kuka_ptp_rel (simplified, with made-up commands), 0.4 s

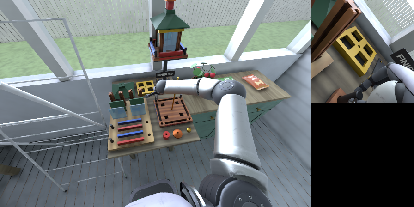R joints 102 38 53 83 -114 -40 68, 622 -166 868, -1 0 -100, 100 -7 -1, 3, tips 13 27 104, 13 48 105, 5 38 53, -9 36 47. Torso joints 773. Base. Head -15 51. Camera 124 -22 1440, 61 -17 -78, -27 -96 0

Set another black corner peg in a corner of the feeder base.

PTP_REL {A1 0.19, A2 0.04, A3 -0.02, A4 0.16, A5 0.07, A6 -0.11, A7 0.01}
GRIP(9.6)
SET_thumb({thumb_x -1.3, thumb_y -17.8, thumb_z 4.0})
SET_index({index_x -2.6, index_y 17.2, index_z 4.6})
